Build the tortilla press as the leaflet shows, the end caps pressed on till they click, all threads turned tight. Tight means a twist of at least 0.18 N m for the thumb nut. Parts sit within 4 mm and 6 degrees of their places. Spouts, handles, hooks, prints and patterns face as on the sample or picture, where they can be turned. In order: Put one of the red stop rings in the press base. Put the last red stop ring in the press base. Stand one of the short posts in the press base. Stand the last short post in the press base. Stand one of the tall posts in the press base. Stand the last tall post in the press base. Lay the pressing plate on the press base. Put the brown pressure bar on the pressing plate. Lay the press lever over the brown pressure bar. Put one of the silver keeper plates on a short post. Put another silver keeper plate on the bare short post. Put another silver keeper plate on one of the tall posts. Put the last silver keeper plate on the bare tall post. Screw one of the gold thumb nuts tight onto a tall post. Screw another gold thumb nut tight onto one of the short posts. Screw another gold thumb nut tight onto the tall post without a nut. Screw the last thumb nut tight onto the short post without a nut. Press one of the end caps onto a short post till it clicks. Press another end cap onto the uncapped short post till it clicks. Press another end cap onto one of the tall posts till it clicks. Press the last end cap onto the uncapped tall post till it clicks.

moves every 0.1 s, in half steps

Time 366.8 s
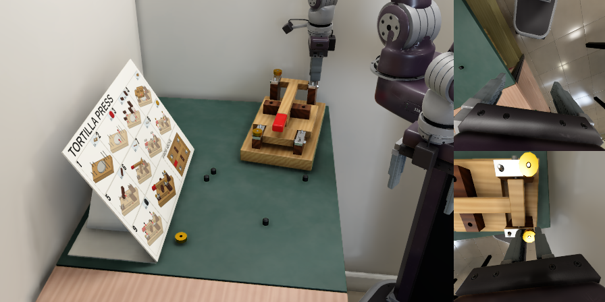C534 R563651577500600501520499598024e576531549 L585637421500600500573501432094e628526433

R500498498500588500500
R500498498500556500510
R500498498500526500508
hold
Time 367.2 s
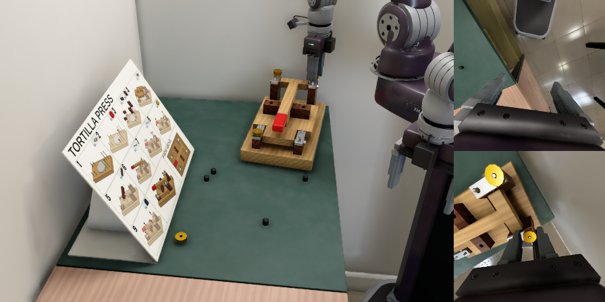C534 R562651577500600501552499586032e576531549 L585637421500600500573501432094e628526433

hold
R502498498500486500500
R502498498500464500500
R502498500500432500500
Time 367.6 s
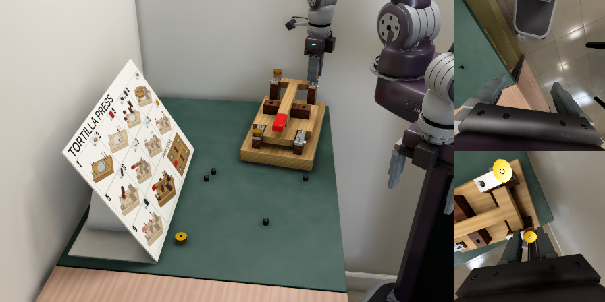C534 R562651576500600501536499593032e576531549 L585637421500600500573501432094e628526433

R502498500500402500500
R502500500500382500500
R502500498500378500500
R502498498500376500500
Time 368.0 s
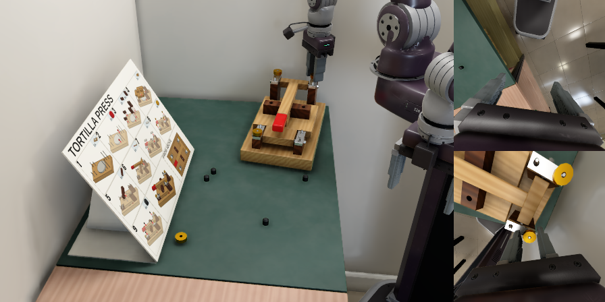C534 R562651577500600501456499590032e576531550 L585637421500600500573501432094e628526433

R500498498500376500500
R500498500498376500500
R502498500498378500500
R502498500500376500500
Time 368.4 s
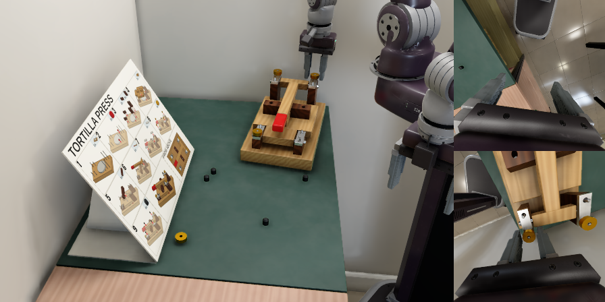C534 R562651577500600501402500522032e576531550 L585637421500600500573501432094e628526433

R502498498500376500500
R502498498500378500500
R502498498500376500500
R502498498500376500500
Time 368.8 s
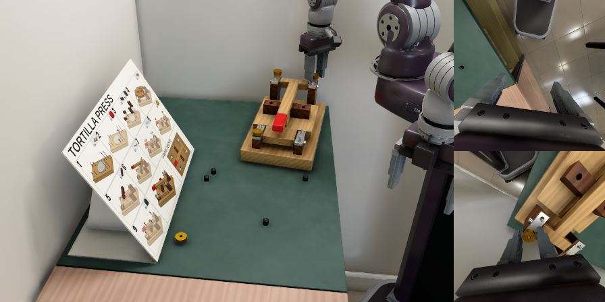C534 R562651577500600501421500439032e576531550 L585637421500600500573501432094e628526433

R502498498500376500500
R502498500500376500500
R502498500500378500500
R502498498500390500500
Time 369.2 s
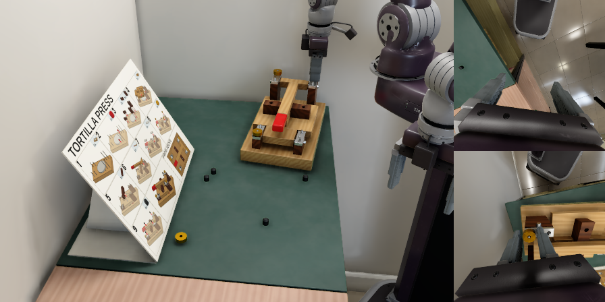C534 R562651577500600501497501400032e576531550 L585637421500600500573501432094e628526433

R502498498500414500500
R500500500500444500500
R500500500
R502498498500494500500
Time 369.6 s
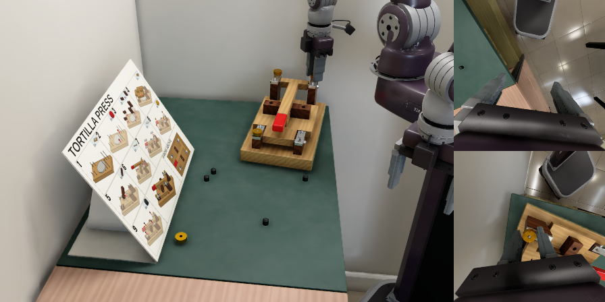C534 R562651577500600500531500405032e576531550 L585637421500600500573501432094e628526433

hold
hold
R502498500502500500468
hold
hold
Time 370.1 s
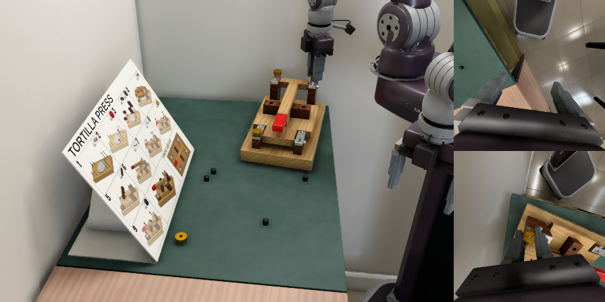C534 R562651577500600501531501405024e576531550 L585637421500600500573501432094e628526433

hold
R502498498500514500500
R502498498500538500500
R502498498500568500500
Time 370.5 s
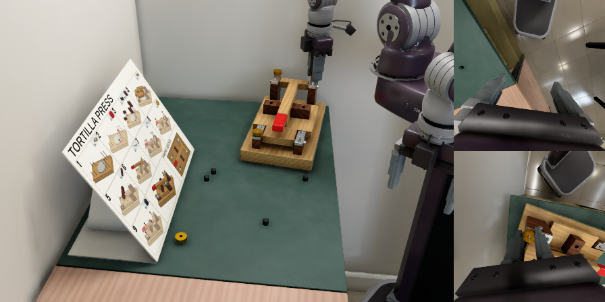C534 R562651577500600501520501402024e576531550 L585637421500600500573501432094e628526433

R502498498500598500500
R502498498500616500500
R502498498500622500500
R502498498500622500500
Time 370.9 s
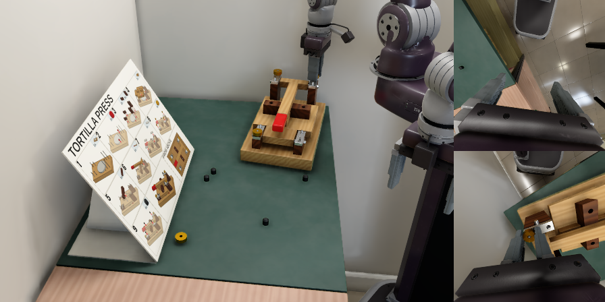C534 R562651577500600501445501416024e576531550 L585637421500600500573501432094e628526433

R502498498500622500500
R502500498500622500500
R502500498500624500500
R502500498502624500500
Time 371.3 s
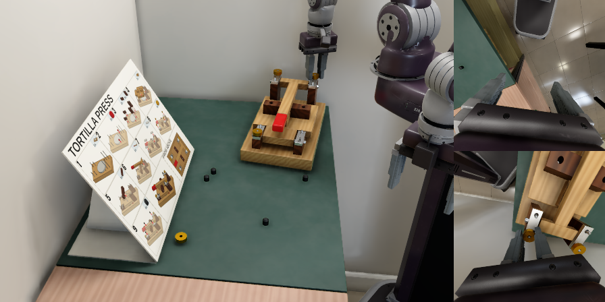C534 R563651577500600500401500489024e576531550 L585637421500600500573501432094e628526433

R502500498502624500500
R502500498500624500500
R502500498500624500500
R500500498500622500500
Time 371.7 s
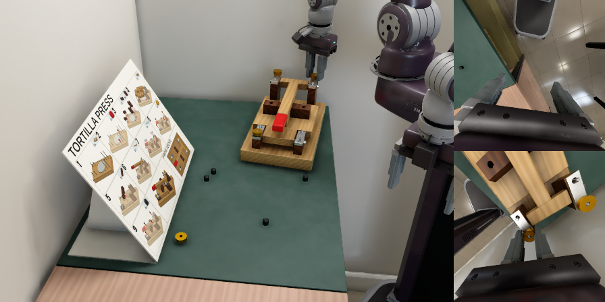C534 R563651577500600501429500570024e576531550 L585637421500600500573501432094e628526433

R500500498500624500500
R500500498500610500500
R500500498502586500500
R500500498502556500500
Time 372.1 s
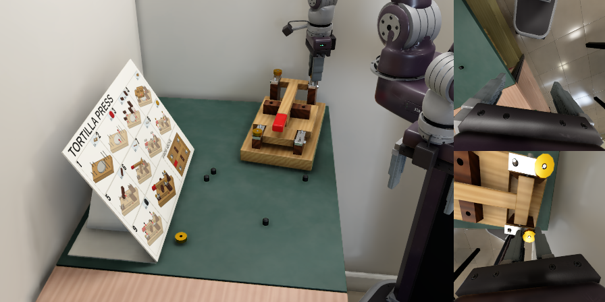C534 R563651577500600500491500600024e576531550 L585637421500600500573501432094e628526433

R500500498500528500500
hold
hold
R500500498500502502510
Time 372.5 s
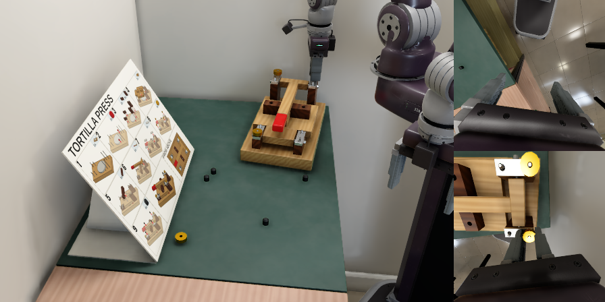C534 R563651577501600501508499600024e576531550 L585637421500600500573501432094e628526433

R500500498500502502507
hold
hold
hold
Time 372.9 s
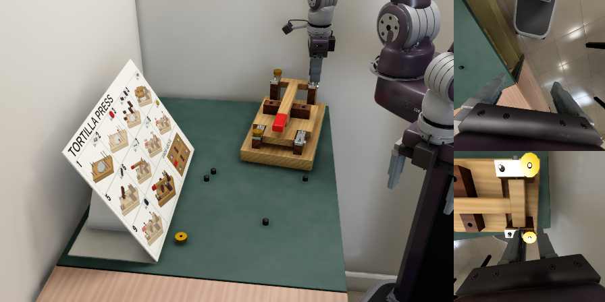C534 R562651577500600501509499600031e576531550 L585637421500600500573501432094e628526433

hold
R502482498
R497466494500496500500
R485454476502484500500
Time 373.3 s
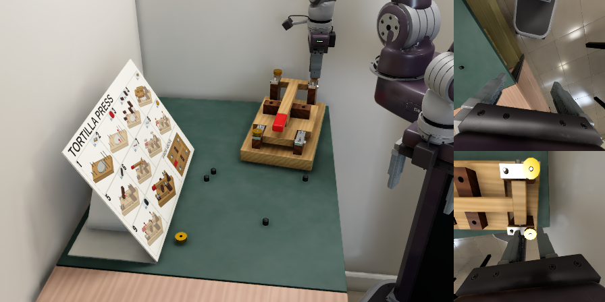C534 R562648576500600501508499600031e577529547 L585637422500600500573501432094e628526433

R471452451502468500500
R454470428502450500500
R444494411502438500507
R437508404500432502500
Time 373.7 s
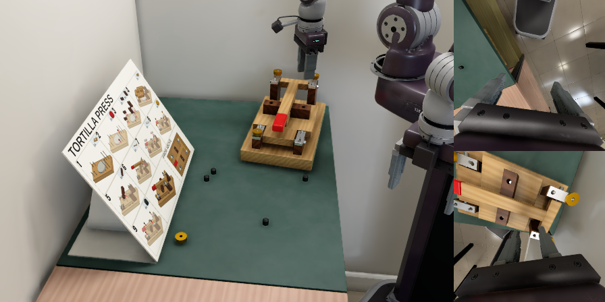C534 R552643561500600503470497595038e574524536 L585637421500600500573501432094e628526433

R437510404500432502500
R438512401500432502500
R438512401500432502500
R438512401501432504500
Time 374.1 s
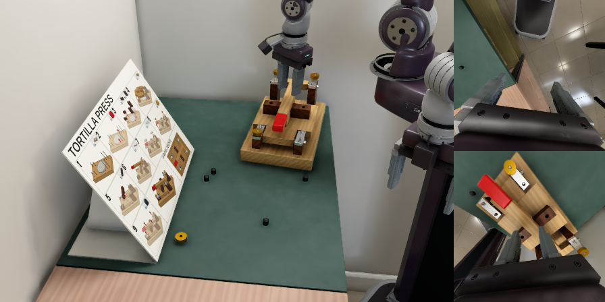C534 R538645541498600504429495571038e566525526 L585637421500600500573501432094e628526433

R438512401499432504500
R436512400499432504500
R436512400499432504500
R438514401500432502500
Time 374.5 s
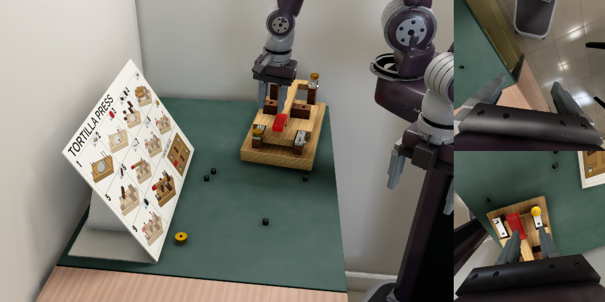C534 R526647523495600503407494536038e558527516 L585637421500600500573500432094e628526433

R438516401500432502500
R438520401501432504500
R439524403501432504500
R439526403501434504500
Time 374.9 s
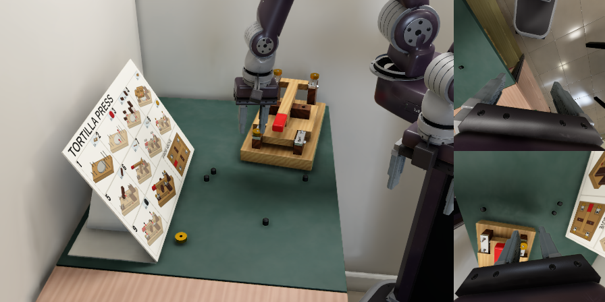C534 R511652501492600502402493482038e549533504 L585637421500600500573501432094e628526433

R439530403501434504500
R441532405501434504500
R441532403503432504500
R439532403503434506500
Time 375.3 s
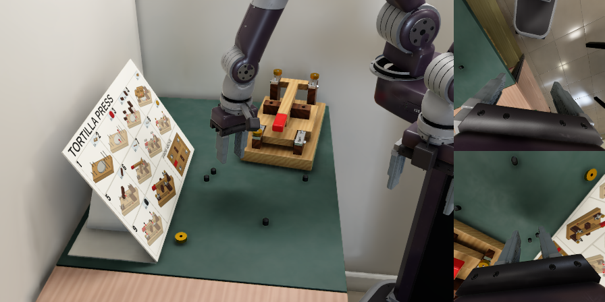C534 R498659481490600501421493439038e541542493 L585637421500600500573501432094e628526433

R441532405503434506500
R441532407505434505500
R439532405505434505500
R439532405505434505500
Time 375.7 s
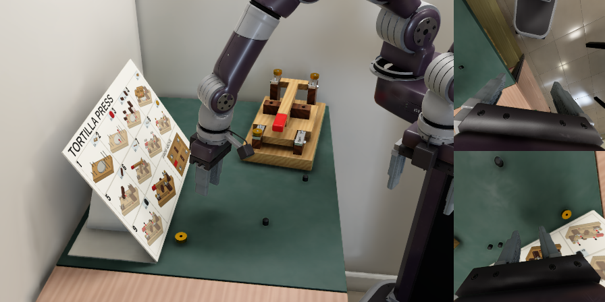C534 R485665462487599500457494410038e535555482 L585637421500600500573501432094e628526433

R441534407507436505500
R444534413507438505500
R449532420507444505500
R462522441505460505500
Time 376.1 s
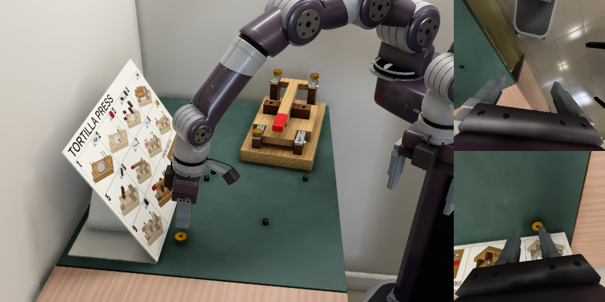C534 R474672445486599500496499400038e531571472 L585637421500600500573501432094e628526433

R477514463503474504500
R490506483501486504500
hold
hold
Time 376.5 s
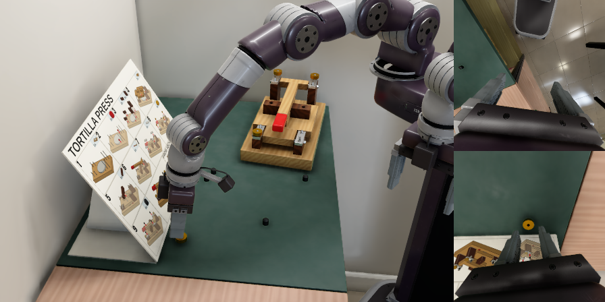C534 R471674441484599499505500400038e530577470 L585637421500600500573501432094e628526433

hold
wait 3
R504496499
hold
hold
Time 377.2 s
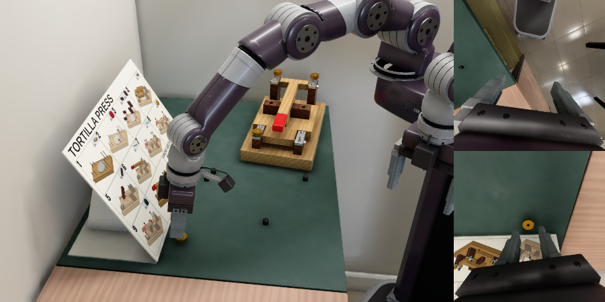C534 R471674441484599499505500400038e530577470 L585637421500600501573501432094e628526433

R504498501
hold
R504506501
R504522501
R504534501
R502536502
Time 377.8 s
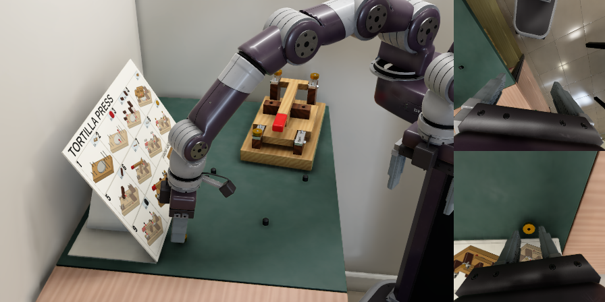C534 R472678442484599499505500400038e530581470 L585637421500600501573501432094e628526433

R502526500
R504512499500500500500
hold
hold
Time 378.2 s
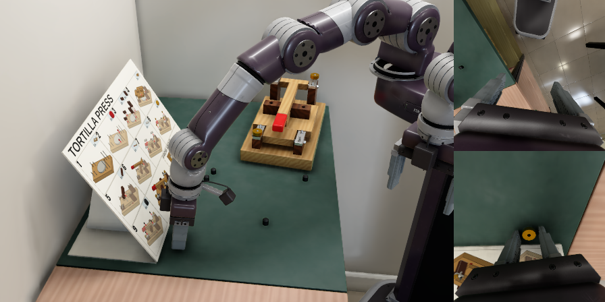C534 R472682441484599499505500400038e530584469 L585637421500600501573501432094e628526433

R502496502500500500462
hold
R502498500
hold
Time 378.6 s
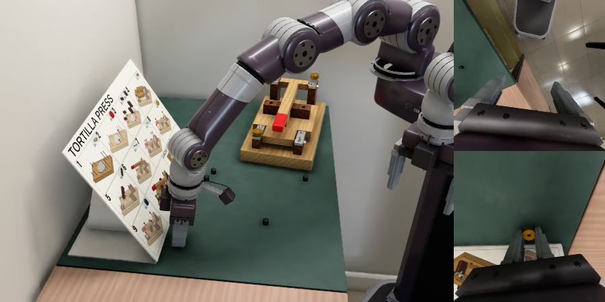C534 R472682442484599499505500400024e530584470 L585637421500600501573501432094e628526433

hold
hold
R504484501
R509466505500496500500
R521442519502484498500
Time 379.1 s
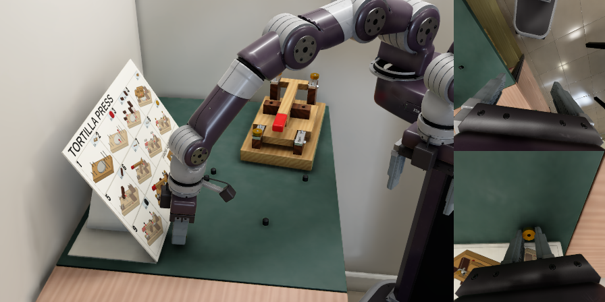C534 R472679442484599499506500400024e530581470 L584637421500600501573501432094e628526433

R539428535503470496500
R557426551503456494500
R569432561505446491500
R574436569507442491500
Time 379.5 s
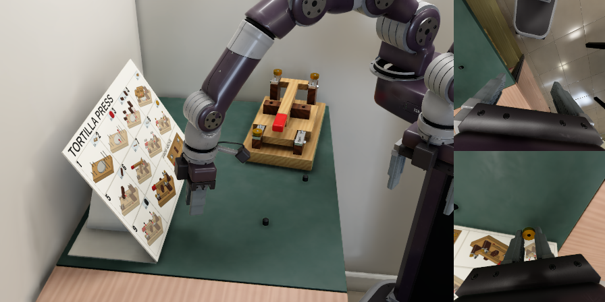C534 R482665451487599497534502406024e534560476 L585637421500600501573501432094e628526433

R576436570507440491500
R576436570505440491500
R576436568503440492500
R574438569503440492500
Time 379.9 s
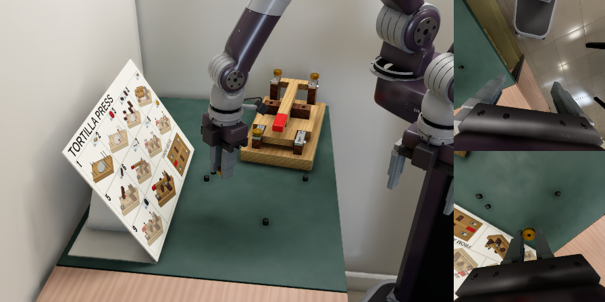C534 R497653465493600496570502428024e542542485 L585637421500600501573501432094e628526433

R576438568503438494500
R576438568501438494500
R576436568501440494500
R574438567499440494500
